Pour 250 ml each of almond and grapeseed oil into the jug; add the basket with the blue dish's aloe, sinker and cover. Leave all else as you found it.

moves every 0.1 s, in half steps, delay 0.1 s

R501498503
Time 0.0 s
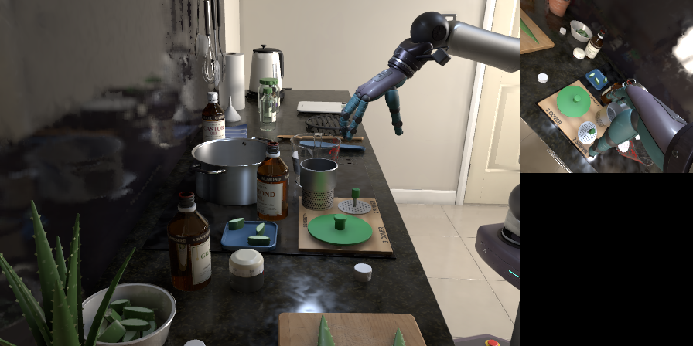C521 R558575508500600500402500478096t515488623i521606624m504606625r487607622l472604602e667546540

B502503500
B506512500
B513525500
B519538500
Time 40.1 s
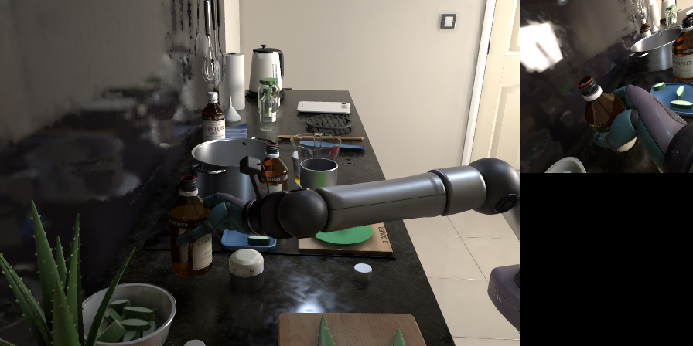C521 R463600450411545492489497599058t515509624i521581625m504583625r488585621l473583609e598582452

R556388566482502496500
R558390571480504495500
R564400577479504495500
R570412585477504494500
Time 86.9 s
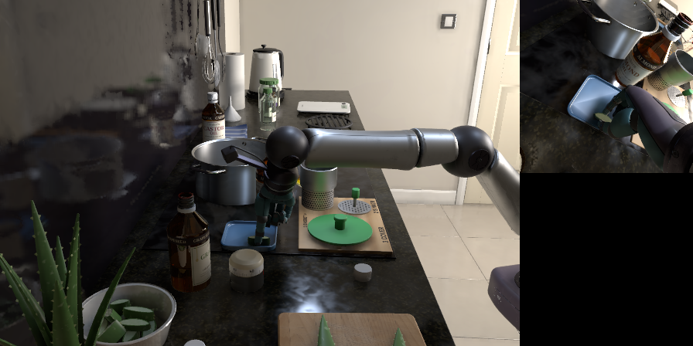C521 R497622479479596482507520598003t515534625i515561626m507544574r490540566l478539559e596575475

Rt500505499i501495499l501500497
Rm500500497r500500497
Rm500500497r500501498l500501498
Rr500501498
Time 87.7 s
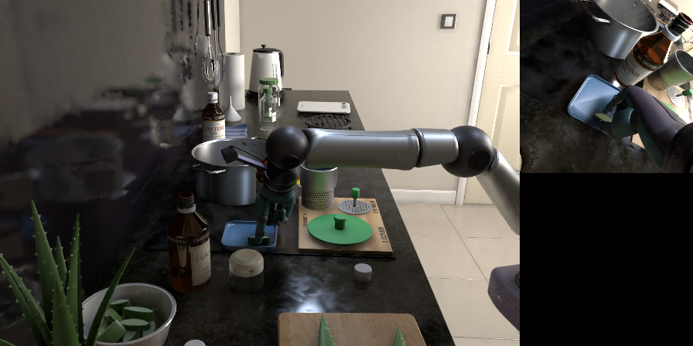C521 R497622479479596482507520598001t515535624i516560625m507544569r490541561l479540555e596575475

R511438506
R521424512502496501500
R537410521503494499500
R552400528505490498500
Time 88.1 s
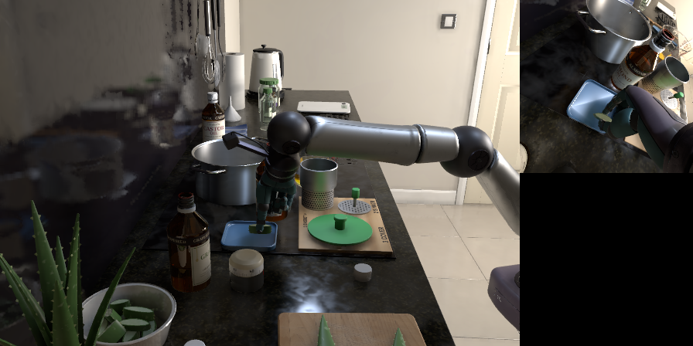C521 R498614479479596482507520598001t515535624i516560625m507544569r490541561l479540555e596575476

R563398537506488496500
R568400542506486496500
R570412554508482494500
R569424568511478493500e566448535
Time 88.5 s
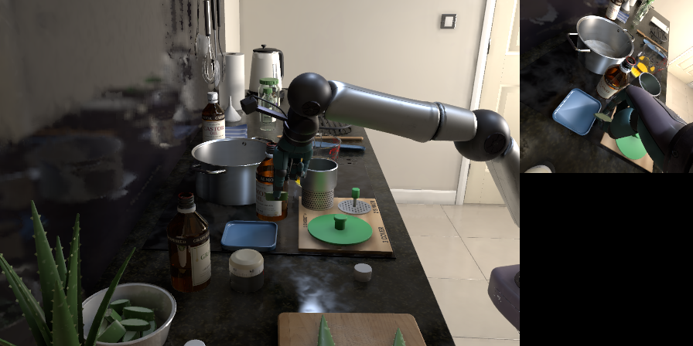C521 R507597485482597484501517599001t515535624i516560625m507544569r490541561l479540555e604567478

R567446587513472492500e573448540
R563464598514468490500e577452541
R560482608515464488500
R558494609517464489500
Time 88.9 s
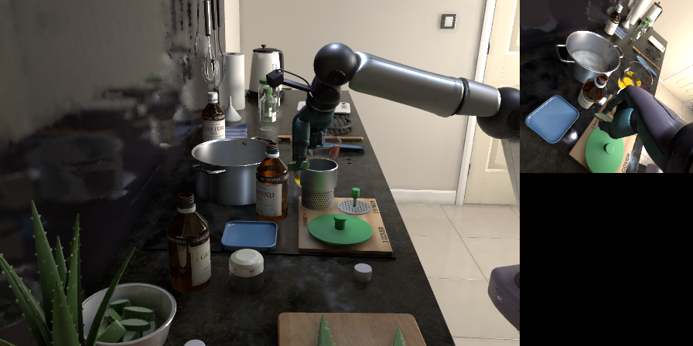C521 R519587498488599488486510599001t515535624i516560625m507544569r490541561l479540555e616558484

R553506609517464489500
R551516604517466489500
R542518586513472492500
R531516564510480495500
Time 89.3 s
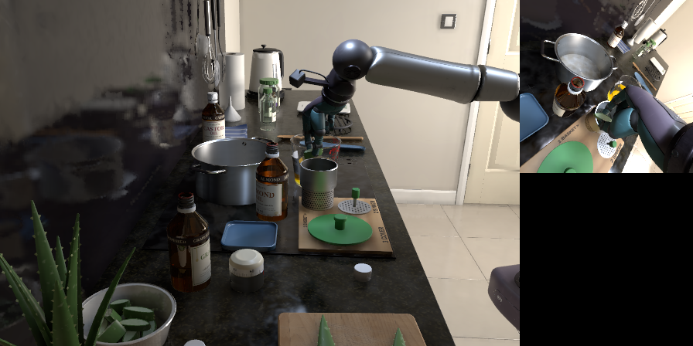C521 R528587517497600496466503594001t515535624i516560625m507544569r490541561l479540555e629552489

R519510536505488498500
hold
hold
hold
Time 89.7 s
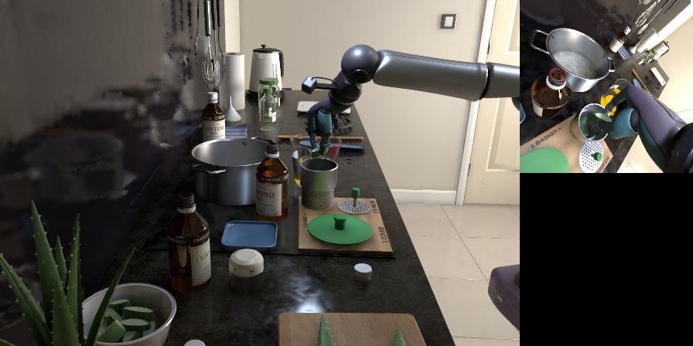C521 R532590525500600500457500590001t515535624i516560625m507544569r490541561l479540555e634550491

hold
hold
hold
R502516501
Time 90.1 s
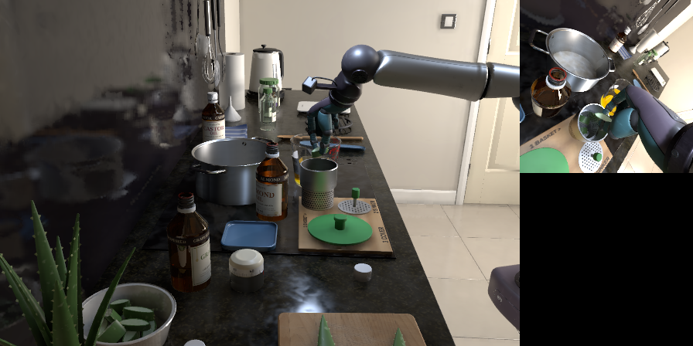C521 R532590525500600500457500590001t515535624i516560625m507544569r490541561l479540555e634550491

R502534501t501503499i500496499m500500499
R502552501
R502556501
R502554501
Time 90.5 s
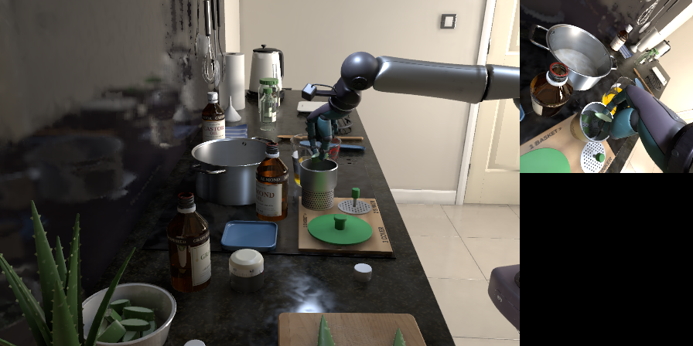C521 R532595525500600500457500590002t515535624i516560625m507544568r490541561l479540555e634550490

R502546501i500497499
R502532501t500501500i500499500
Rt500499500i500501500
Rt500497500i500503500
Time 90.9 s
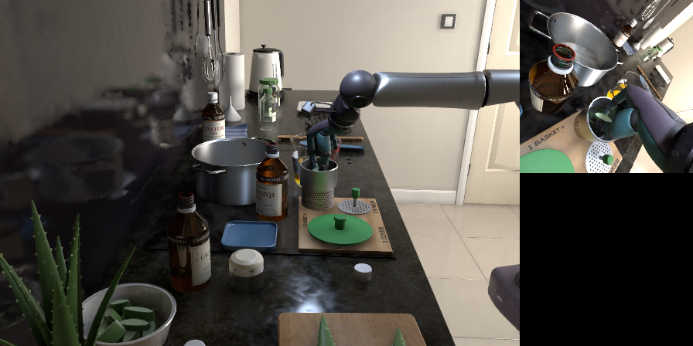C521 R532603525500600500457500590002t516535624i516560625m507544568r490541561l479540555e635550490

Rt500495500i500505500
Rt500496500
Rt500496500i500502500m500500502r500500502l500500501
Rr500499503l500500502
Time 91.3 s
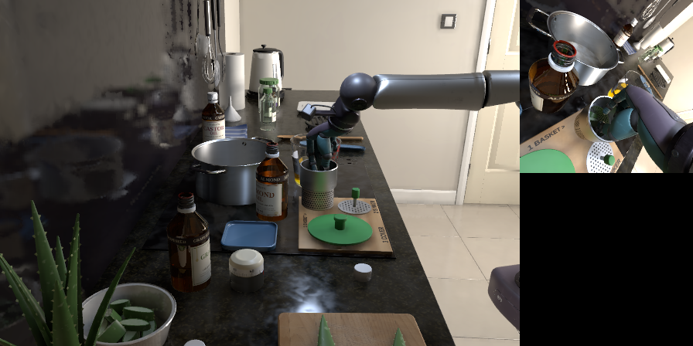C521 R532604525500600500457500590008t515531624i516565625m507544568r490541561l479540555e635550490

Rm499501503
Rm499500502r500500502l500500502
Rm500500502r500500502
Rm500500502
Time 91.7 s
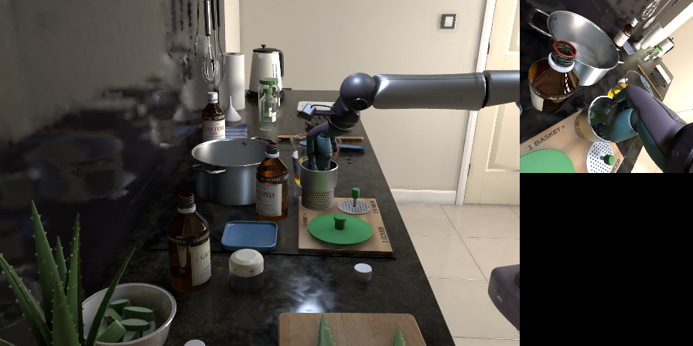C521 R532604525500600500457500590011t515529624i516565625m506544571r490540564l478540557e635550490

Ri499500500m500500502l500499501
Rm500500502
hold
Rm500500501l501500501
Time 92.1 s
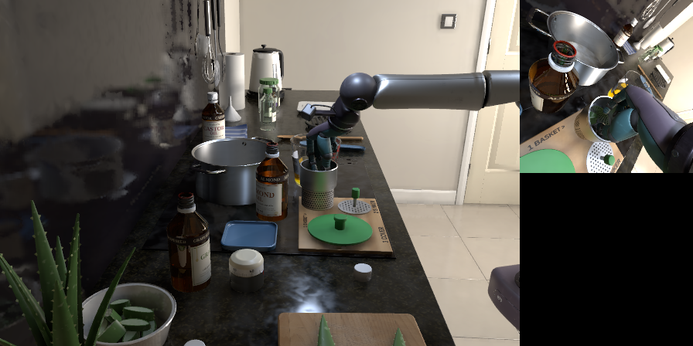C521 R532604525500600500457500590011t515529624i515565625m506544573r490540565l478539559e635550490

hold
R502490501
R502472501
R502448501t500488500i500512500
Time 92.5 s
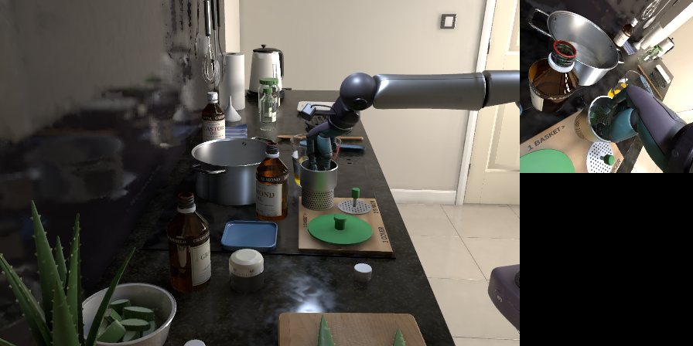C521 R532603525500600500457500590011t515529624i515565625m506544574r490540566l479539560e635550490

R502422501t500476500i500524500
R502416501t500466500i499534500
R502424501t500472499i500527499
R502448501t500480498i501518497
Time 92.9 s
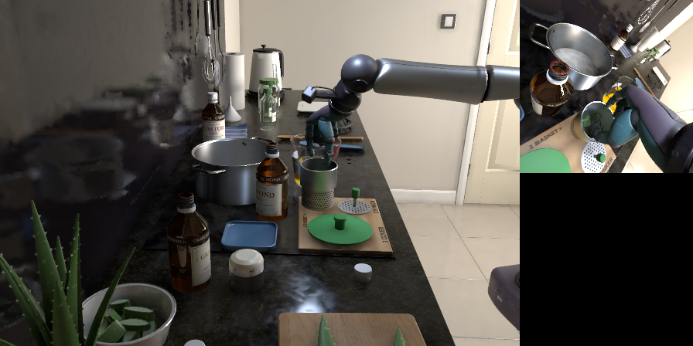C521 R532593525500600500457500590043t515508625i514588626m506544574r490540566l479539560e634550490

hold
hold
hold
hold
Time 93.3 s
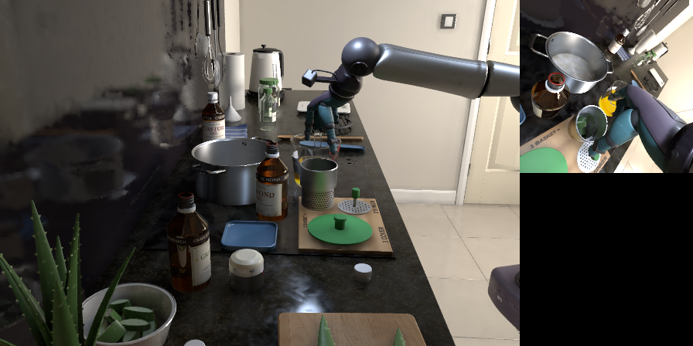C521 R532586525500600500457500590070t515488623i515602625m506544574r490540566l479539560e633550490

hold
hold
hold
R502512501
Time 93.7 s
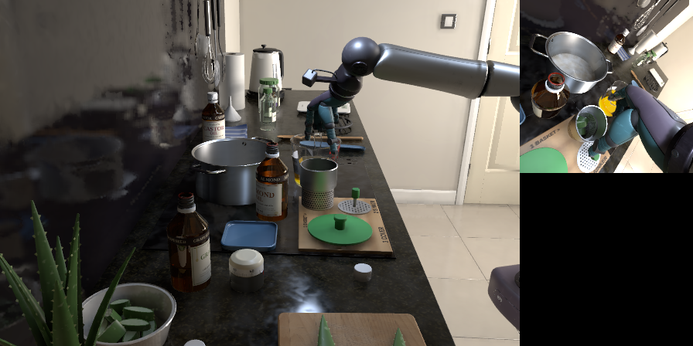C521 R532586525500600500457500590070t515488623i515602625m506544574r490540566l479539560e633550490

R502528501
R502542501
R502548501
R502544501
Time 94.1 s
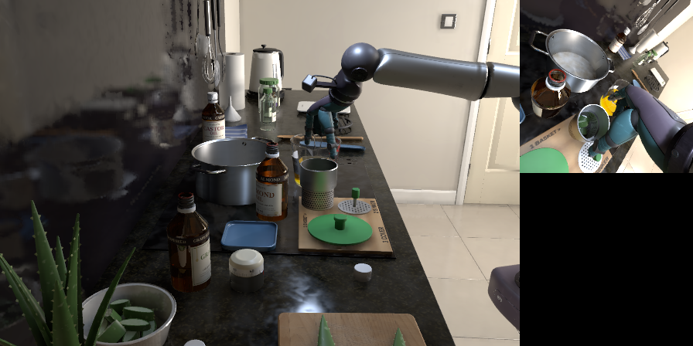C521 R532590525500600500457500590070t515488623i515602625m506544574r490540566l479539560e634550490

R502540501
R502534501
R502530501
R504520501
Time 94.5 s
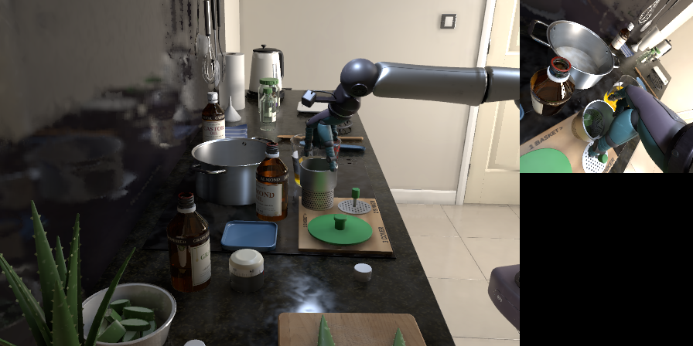C521 R532597525500600500457500590070t515488623i515602625m506544574r490540566l479539560e634550490

hold
hold
Rt500504501i500495500
hold
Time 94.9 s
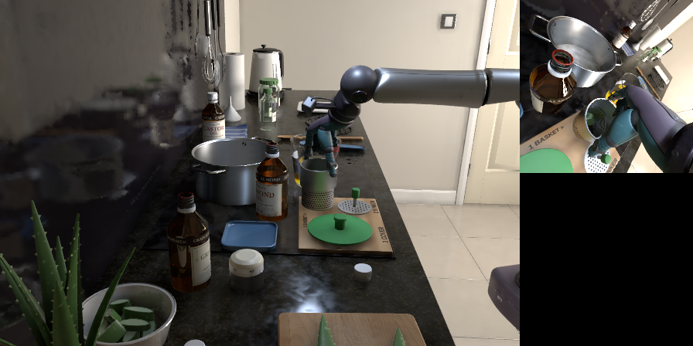C521 R532600525500600500457500590070t515488623i515602625m506544574r490540566l479539560e635550490

Rt500509501
Ri500506499
Rt500504501i500504499
Rt500506502i500497501m500500498r500500499l500500499
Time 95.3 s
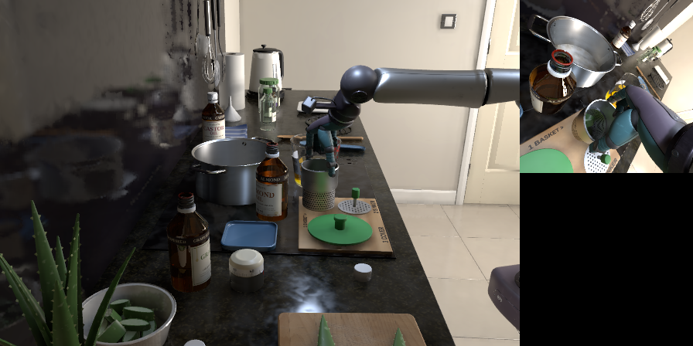C521 R532600525500600500457500590061t515494624i515596626m506544574r490540566l479539560e635550490

Rt500508502i500489502m500500497r500500497l500500497
Rt500512502i500492501m500500497
Rt500512502m500500497r500500497
Rt500513502m500500497r500500497l501500498
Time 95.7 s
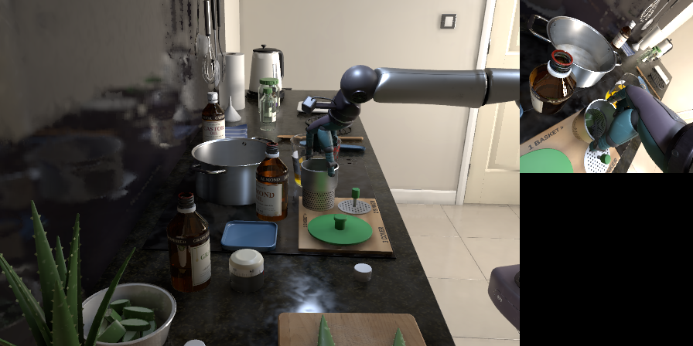C521 R532600525500600500457500590060t515494625i516595627m506544571r491540563l479540557e635550490

Rm500500497l501501498
R502500501m500500497r500500497l501501498
Rt500512502m500500497r499500497l500500498
hold
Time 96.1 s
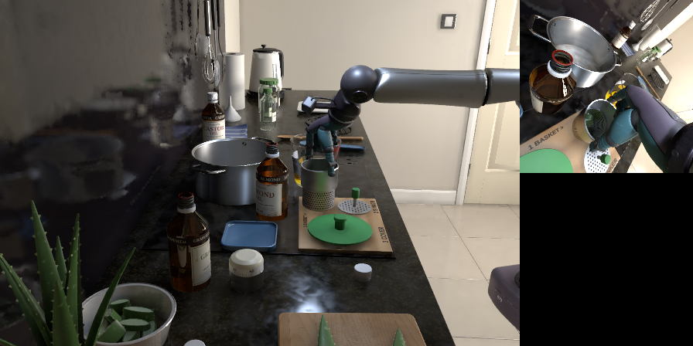C521 R532600525500600500457500590060t515495625i516595627m506544568r491540560l479540555e635550490

Rm500500497r500501497l500500498
R502490501
R502472501
R506446500m500501498r499501499l500501499
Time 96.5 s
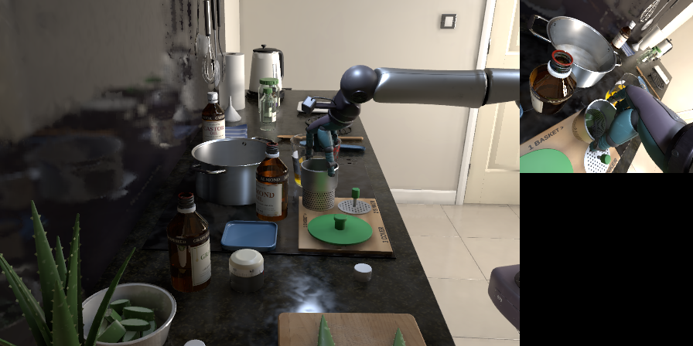C521 R532600525500600500457500590060t515495625i515595627m506544564r490541557l479540553e635550490

R515422501
R527402501i500499500r499501499
R535390502r500502499l500501499
R538388511500498500500t500489498i500516497m500500503r500501502l500500501
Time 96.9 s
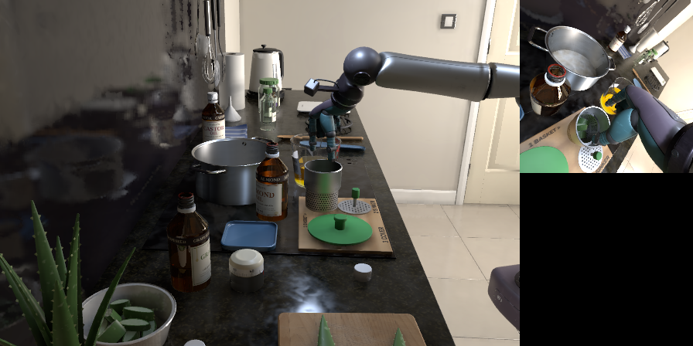C521 R534589525500600500457500590044t515506627i516585628m506545563r490542556l478541552e635550490

R529420514t500493498i499513497m500499512r500498510l501498508
R517458512i499510497
Rt500500499
Rt500502499
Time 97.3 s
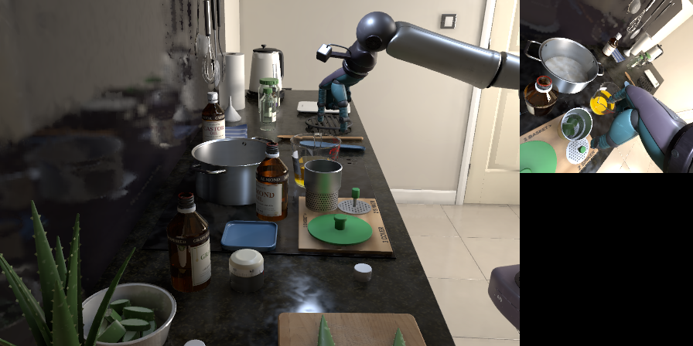C521 R539574527500600500457500590055t515499625i515594627m506543572r490540564l479539558e637549490

Rt500503499i500504498
Rt500504500i500509498
Rt500506500
Rt499506500
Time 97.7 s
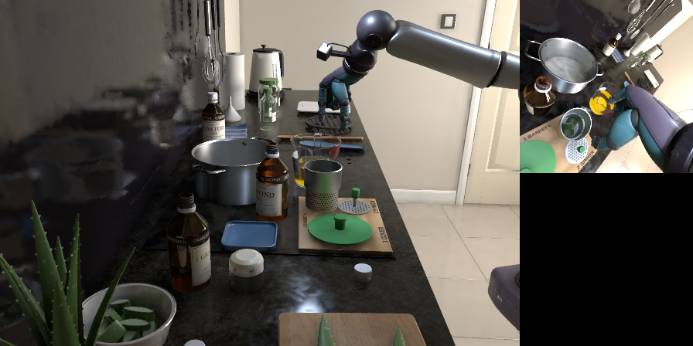C521 R539574527500600500457500590052t515502624i515594627m506544574r490540566l479539559e637549490

Rt500505500
Rt500505500
Rt500505500
hold
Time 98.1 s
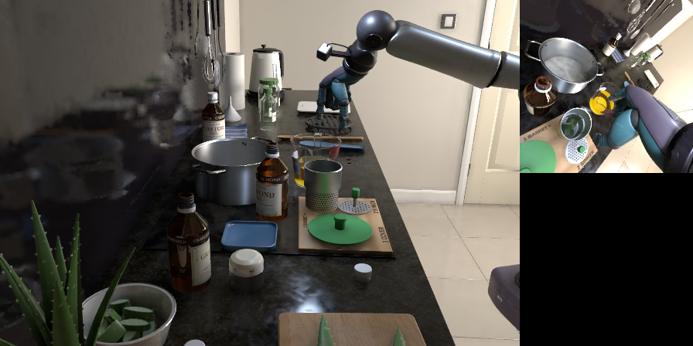C521 R539574527500600500457500590049t515508624i515601625m506544574r490540566l479539559e637549490

Rt500504500
Rt500503500
Rt500503500
Rt500503500
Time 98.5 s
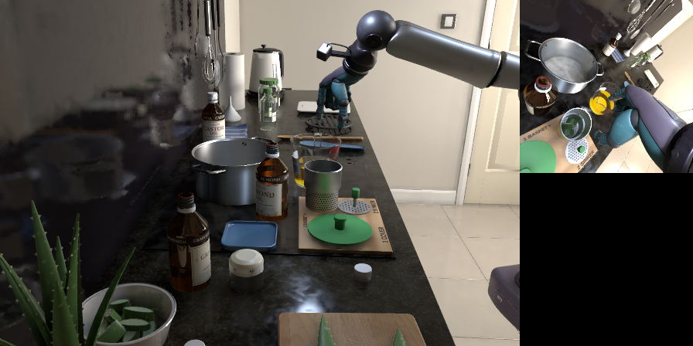C521 R539574527500600500457500590044t515513624i515601625m506544574r490540566l479539559e637549490

hold
Rt500502500
Rt500498500i500499500
Rt500502500i500495502m500500499r500500499l500500499
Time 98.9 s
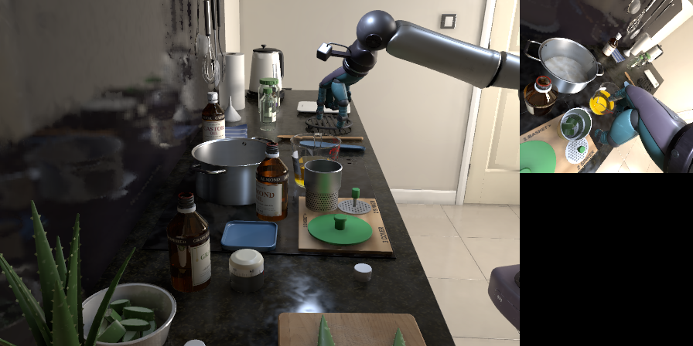C521 R539574527500600500457500590042t515516624i515601625m506544574r490540566l479539559e637549490

Ri500497500m500499500r501500500l500499500
Rt500502500r500500501
Rt500501500i500499499r500500501l500500501
Rt500501500i500497500
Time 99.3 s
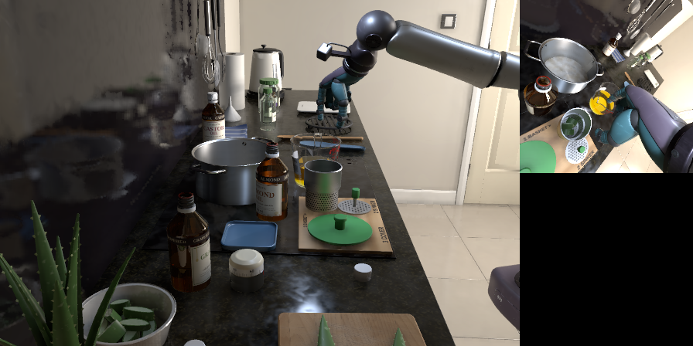C521 R539574527500600500457500590038t515517624i515597626m506543574r490540566l479539559e637549490

Ri500496500m500501500
Rt500501500i500496500
Rt500496500i500496500
Ri500496500
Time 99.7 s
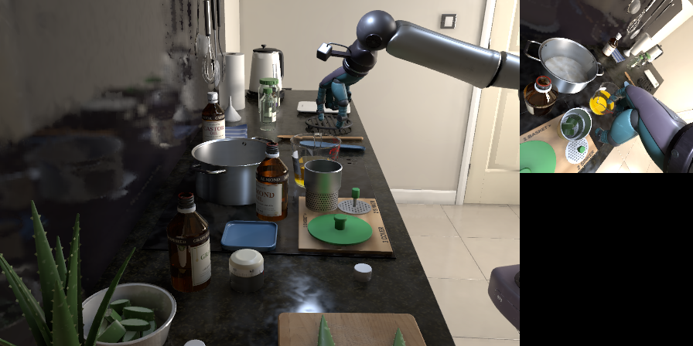C521 R539574527500600500457500590035t515518624i515593626m506544574r490540566l479539560e637549490

Ri500496500
Rt500498500i500496500
Rt500498500i500496500
Ri500496500
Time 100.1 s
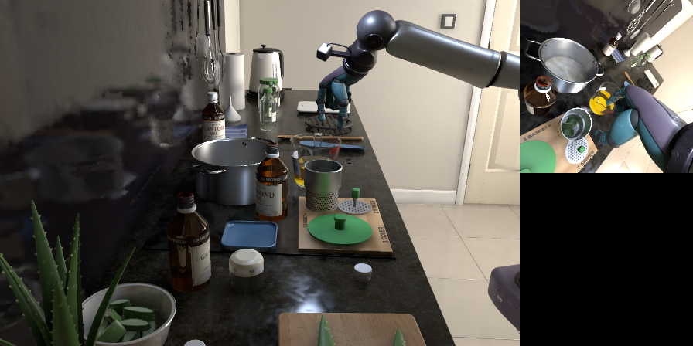C521 R539574527500600500457500590037t515514624i515588626m506544574r490540566l479539560e637549490

Ri500496500
Rt500499500i500496500
Ri500496500
Ri500495500
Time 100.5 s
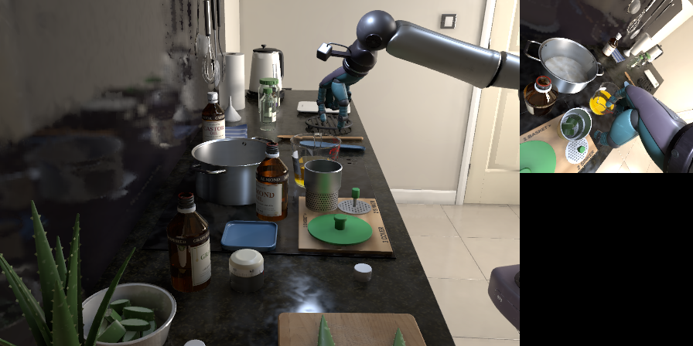C521 R539574527500600500457500590036t515512624i515583626m506544574r490540566l479539560e637549490

Ri500495500
Ri500495500
Ri500495500
Ri500495500
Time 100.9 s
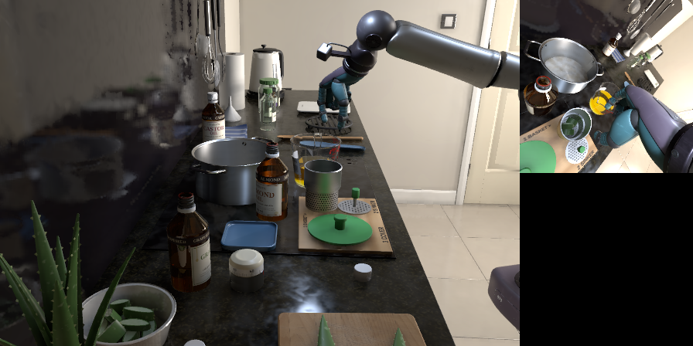C521 R539574527500600500457500590033t515512624i515577626m506544574r490540566l479539560e637549490

Ri500494500
Ri500494500
Ri500494500
Ri500494500
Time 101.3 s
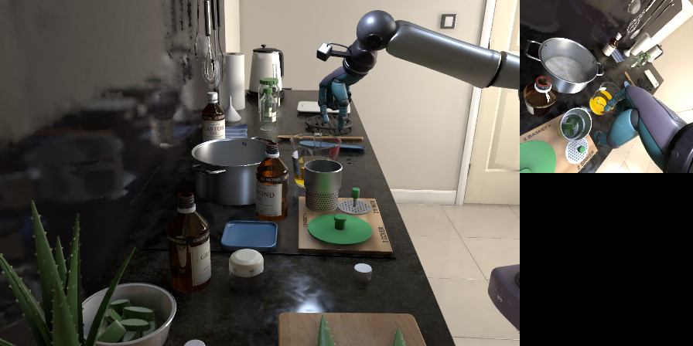C521 R539574527500600500457500590030t515512624i515571626m506544574r490540566l479539560e637549490

Ri500494500
Ri500494500
Ri500494500
Ri500494500
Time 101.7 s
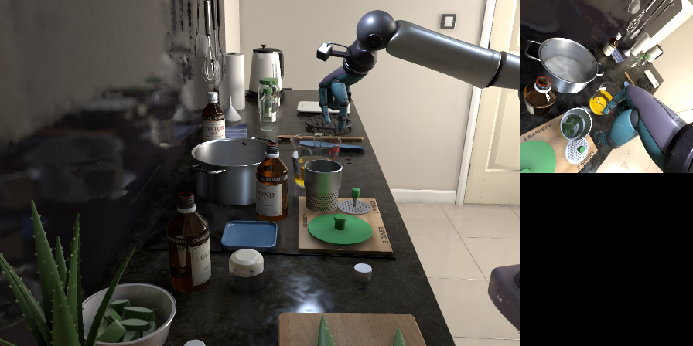C521 R539574527500600500457500590027t515512624i515564626m506544574r490540566l479539560e637549490

Ri501494500
Ri501493500
Ri501493500
Rt500504500
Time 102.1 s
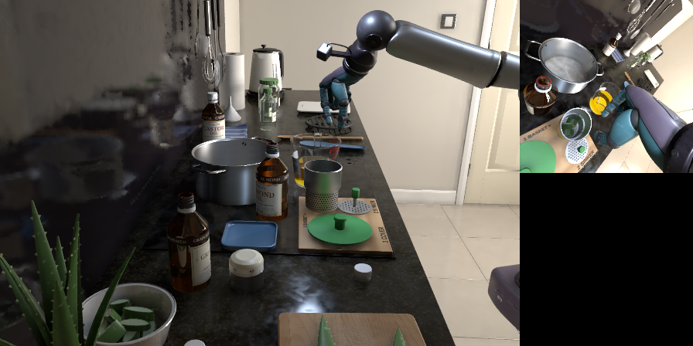C521 R539574527500600500457500590023t515512624i516557626m506544574r490540566l479539560e637549490

Rt500510500i501494498m500500499r500500499l500500499
Rt500508500i500498499m500499500
Rt500507500
Rt500507500l501500500
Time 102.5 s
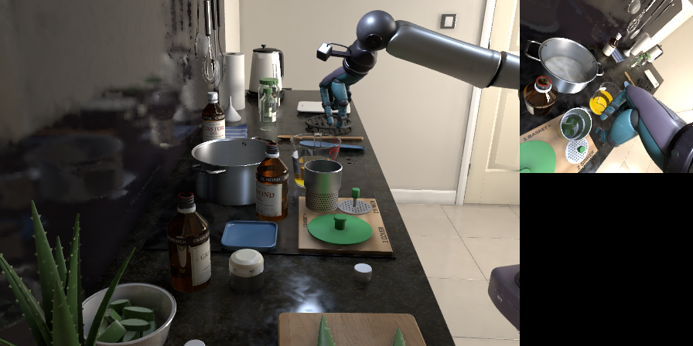C521 R539574527500600500457500590012t515519624i517549625m506544574r490540566l478539559e637549490

Rt500506500r500500501
Rt500509500i500501501
R499508497t500495500i498520501m500501500
R493524491t500481500i499533500
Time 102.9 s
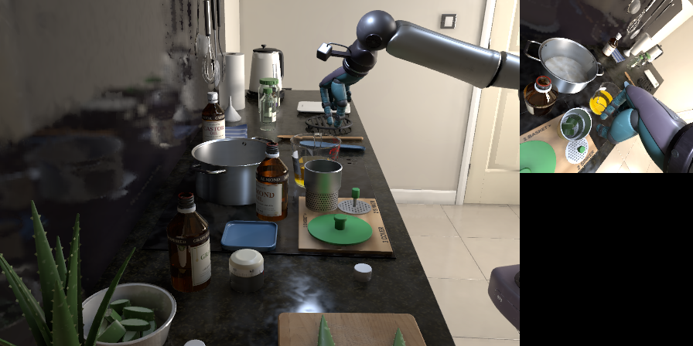C521 R539574527500600500457500590006t515526624i517551625m506543574r490540566l479539559e637549490

R486540487t500468500i499540500
R481552483t500467498i500540497
R482558483
R486562487
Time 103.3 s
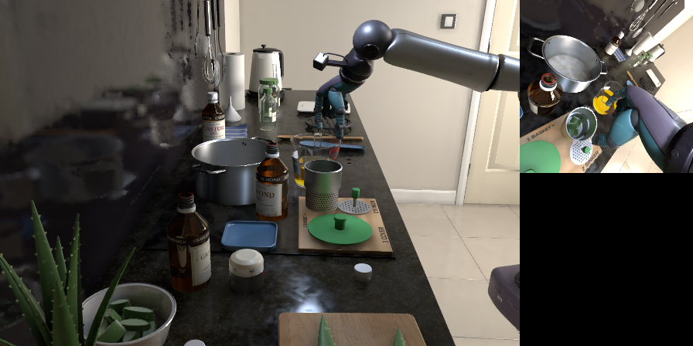C521 R536579525500600500457500590054t515499625i515593626m506544574r490540566l479539559e636549490

R493562491i500503499
R498562495
R501556498t500499500
R502548501
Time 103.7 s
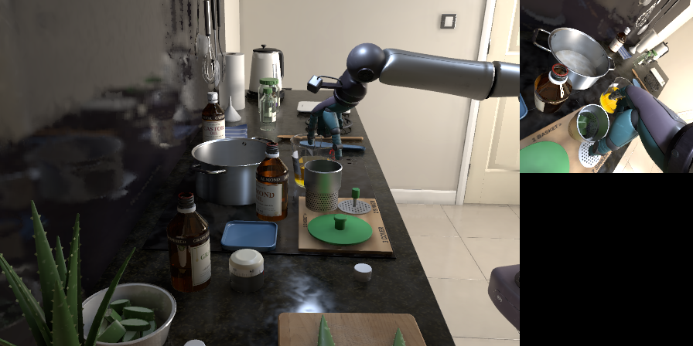C521 R534590523500600500457500590071t515488623i515606624m506544574r490540566l479539559e636549489

R502540501
R502536501
R502526501
hold
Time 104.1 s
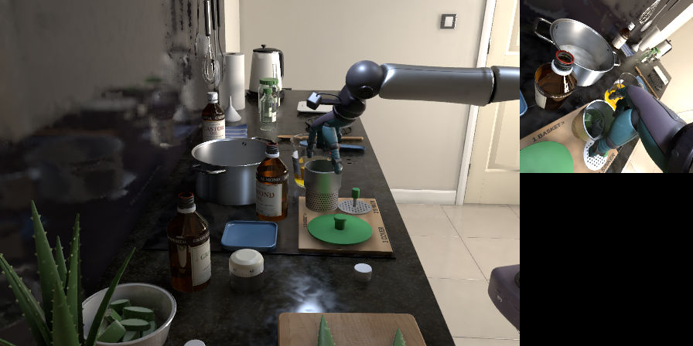C521 R534598523500600500456500590072t515488623i515606624m506544574r490540566l479539559e637549489

hold
R504500501t500502501i500498501
Rt500510502i500489502
hold
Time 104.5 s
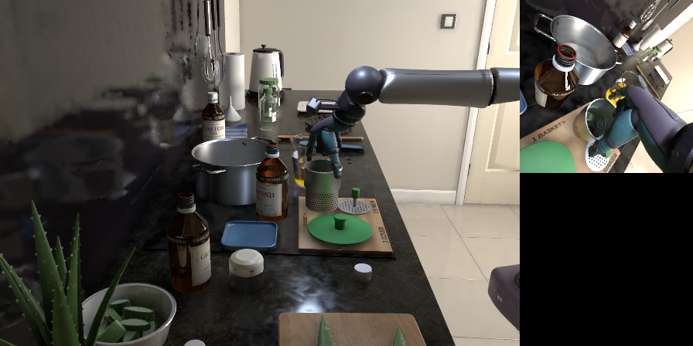C521 R534600523500600500456500590072t515488623i515606624m506544574r490540566l479539559e637549489

Rt500506501
Rt500500501i499500500
Rt500503501i500495501m500500499r500500499
Rt500508502i500490502m500500497r500500497l500500498
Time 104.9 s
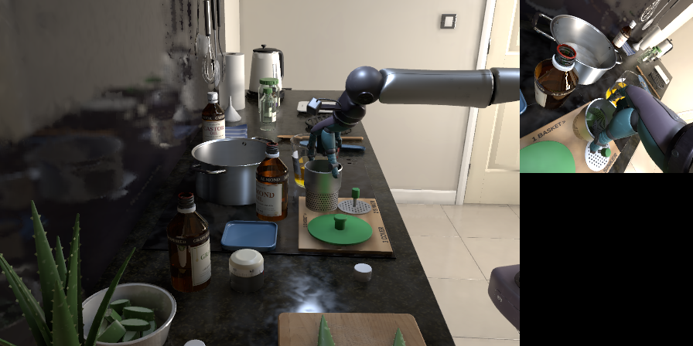C521 R534600523500600500457500590062t515494624i515597625m506544574r490540566l479539559e637549489

Rt500510502i501487502
Ri500489501m500500497r500500497l501500497
Rt500510502m500500497r500500497
Rt500510502i500490501m500500497r500500497l501500498
